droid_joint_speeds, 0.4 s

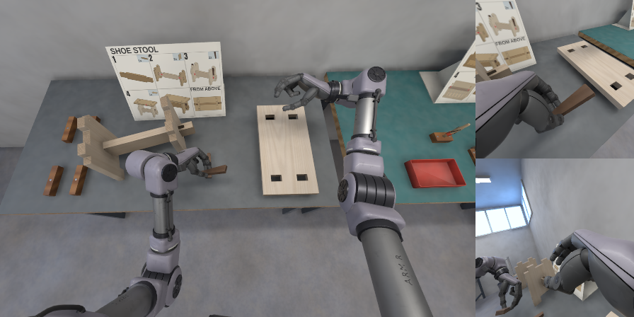R joints 53 8 47 95 -97 -26, 609 -86 291, -51 78 -37, 63 63 46, 32, tips 15 23 124, 23 70 125, 5 70 125, -11 40 66, -27 38 60. L joints 0 -4 126 25 -99 18, 412 139 129, -23 -52 -82, -97 9 21, 12, tips 15 -30 124, 21 -58 125, 5 -57 125, -12 -42 56, -28 -39 51. Torso joints 474. Base. Camera 216 6 781, 36 4 -93, 11 -99 0

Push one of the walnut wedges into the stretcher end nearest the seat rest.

[-0.02, 0.00, 0.03, 0.01, 0.00, 0.01, 0.67, 0.000, 0.000, 0.000, 0.000, 0.000, 0.000, 0.000, 0.000, 0.000, 0.000, 0.000, 0.000, 0.000, 0.000, 0.000, 0.67, -0.02, -0.71, 0.63, -0.14, 0.07, 1.00, 0.000, 0.000, 0.000, 0.000, 0.000, 0.000, 0.000, 0.000, 0.000, 0.000, 0.000, 0.000, 0.000, 0.000, 0.000, 0.000, 0.000, 0.000, 0.000]
